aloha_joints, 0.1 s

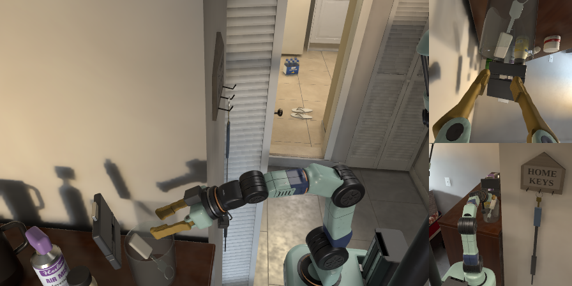R joints -17 -5 95 -17 30 -154, 458 85 1492, 87 11 -47, -7 99 9, 42. Torso joints 985. Camera 282 557 2077, 9 -80 -60, -99 -11 0
[-0.291, -0.094, 1.653, -0.299, 0.530, -2.695, 0.42, 0.985]

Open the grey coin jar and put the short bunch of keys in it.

[-0.313, -0.165, 1.597, -0.277, 0.660, -2.725, 0.42, 0.985]
